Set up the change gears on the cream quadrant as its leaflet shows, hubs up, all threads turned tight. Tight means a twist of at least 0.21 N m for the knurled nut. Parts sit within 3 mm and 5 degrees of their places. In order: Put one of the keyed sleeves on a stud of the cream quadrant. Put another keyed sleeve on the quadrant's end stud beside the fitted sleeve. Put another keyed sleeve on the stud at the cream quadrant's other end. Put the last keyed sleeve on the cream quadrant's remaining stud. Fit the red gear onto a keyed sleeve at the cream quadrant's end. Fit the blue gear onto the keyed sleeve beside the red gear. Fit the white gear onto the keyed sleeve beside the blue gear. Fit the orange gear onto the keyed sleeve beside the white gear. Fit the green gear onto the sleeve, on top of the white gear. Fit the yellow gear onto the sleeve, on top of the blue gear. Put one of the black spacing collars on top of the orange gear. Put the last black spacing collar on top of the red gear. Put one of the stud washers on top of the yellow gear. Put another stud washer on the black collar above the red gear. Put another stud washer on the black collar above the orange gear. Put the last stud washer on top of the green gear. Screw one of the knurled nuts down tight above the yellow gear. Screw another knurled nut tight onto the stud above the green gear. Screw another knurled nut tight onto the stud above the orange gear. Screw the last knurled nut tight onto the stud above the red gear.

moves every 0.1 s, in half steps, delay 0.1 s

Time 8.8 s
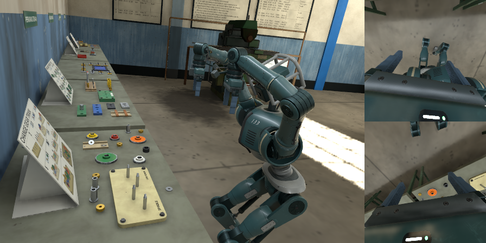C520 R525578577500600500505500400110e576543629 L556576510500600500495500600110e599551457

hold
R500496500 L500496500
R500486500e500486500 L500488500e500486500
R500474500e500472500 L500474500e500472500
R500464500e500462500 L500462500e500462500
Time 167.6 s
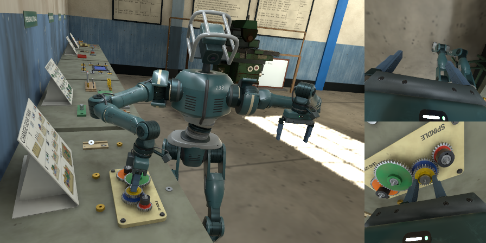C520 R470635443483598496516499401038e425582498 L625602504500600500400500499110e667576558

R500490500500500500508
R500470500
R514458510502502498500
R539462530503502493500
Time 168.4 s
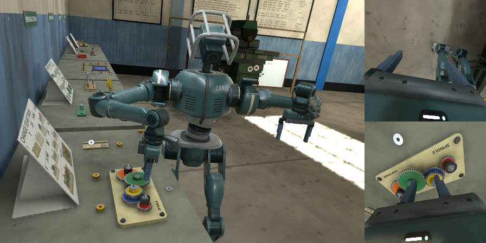C520 R482627453489599498513499401046e426580497 L626602504500600500400500499110e667576558

R567550550502506488500
R556560544502506489500
R542556534501504492500
R528544522
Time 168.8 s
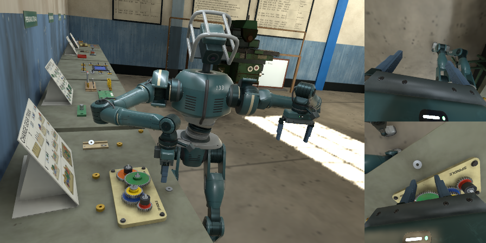C520 R497639465499600499508500400046e429589496 L625602504500600500400500499110e667576558

R514528512502500498500
hold
hold
R500500500
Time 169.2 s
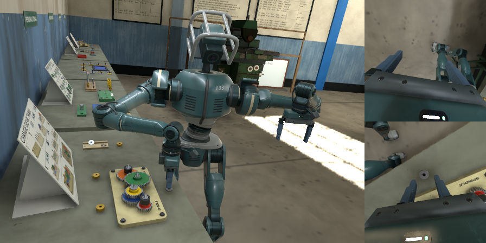C520 R500643467500600500508500400046e430591496 L625602504500600500400500499110e667576558

hold
R502508502
R507526503
R507536505
R505534503
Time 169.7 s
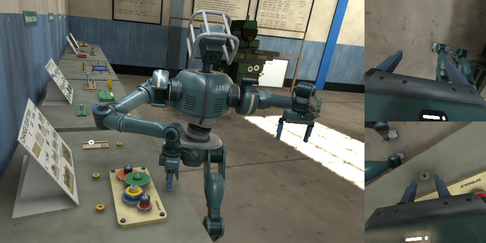C520 R501647468500600500508500400046e431593497 L626602504500600500400500499110e667576558

R500522500
hold
hold
R500500500498500500470
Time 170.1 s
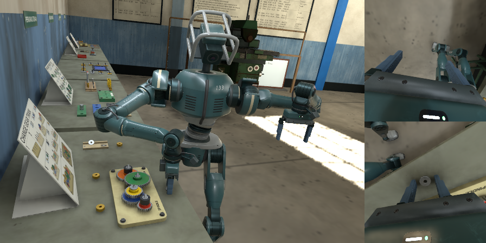C520 R501651468500600500508500400046e431595497 L626602504500600500400500499110e667576558

hold
hold
hold
hold
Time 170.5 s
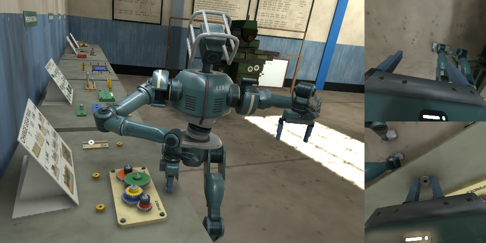C520 R501651468500600499508499400027e431595497 L626602504500600500400500499110e667576558

hold
R500498500
R500480500
R504458497
R516438485
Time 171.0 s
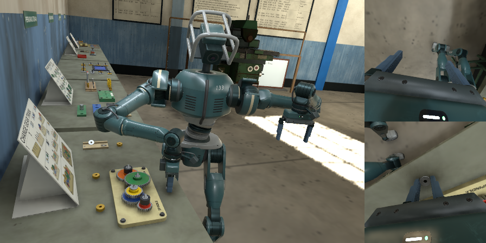C520 R501648468500600499508499400027e431593496 L625602504500600500400500499110e667576558

R530426475
R541424465
R543434465
R536450470
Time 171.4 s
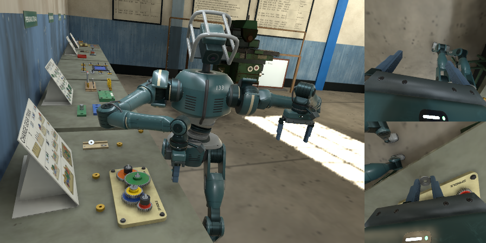C520 R508632462500600499508499400027e440586489 L626602504500600500400500499110e667576558

R525466480
R513484490500500498500
hold
hold
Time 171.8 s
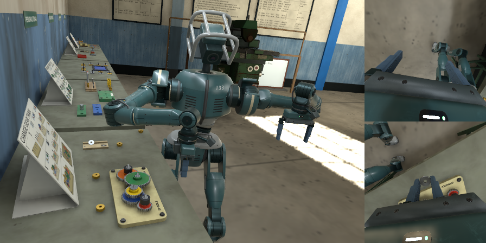C520 R513626458500600499508499400027e444584487 L626602504500600500400500499110e667576558

hold
R500500500
B501501497
B505505488
B510511475
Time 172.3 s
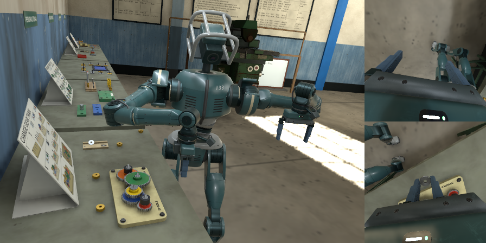C520 R512626458501600499507499400027e443584488 L625602503500600500400500499110e668576556

B516516461
B520520450
B524524442
B527527435
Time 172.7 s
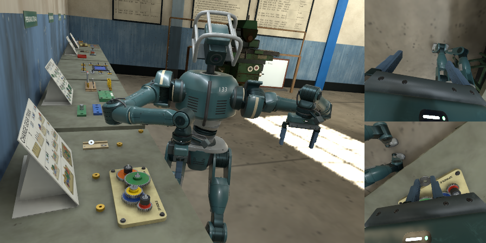C520 R506626454501600499494499400027e440584493 L623602484500600500401500512110e673576527

B529528429
B531529426
B531529427
B529529429
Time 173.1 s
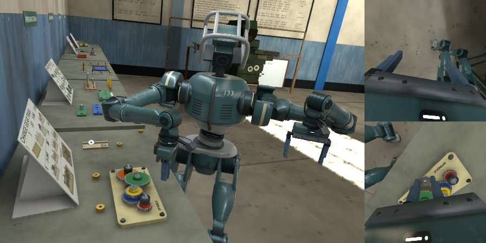C520 R493626449500600499473499404027e438584501 L615602452500600500406500534110e672576483

B527526434
B524523442
B520520451
B515516462
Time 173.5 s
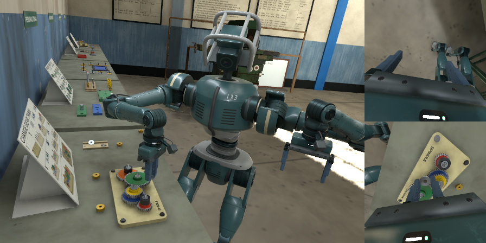C520 R481626447500600499455499411027e437584509 L601602427500600500414500551110e664576449

B510510475
B504504489
hold
hold
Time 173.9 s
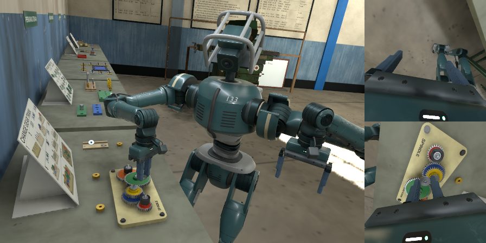C520 R477626447500600499449499414027e437584511 L595602419501600500418500557110e661576440

hold
hold
hold
hold
R502492489
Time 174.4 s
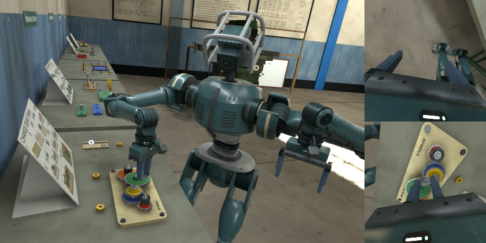C520 R477626447500600499449499414027e437584511 L596602419500600500417500556110e661576440

R505488479
R509502466
R509520458
R508524464
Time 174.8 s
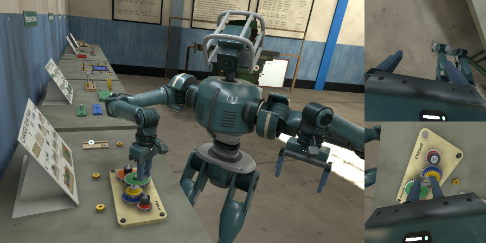C520 R479625443500600499449499414027e439583507 L596602419500600500417500556110e661576440

R506518475
R504510487
hold
hold
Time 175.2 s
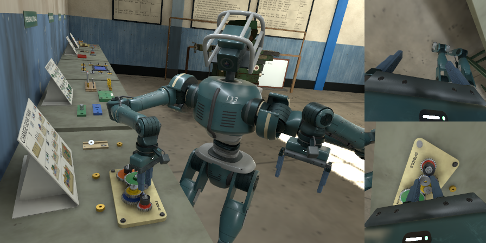C520 R480629437500600499449499414027e443584502 L596602419500600500417500556110e661576440

hold
R500500498
R501502494501500504500
R503502491
R502502489
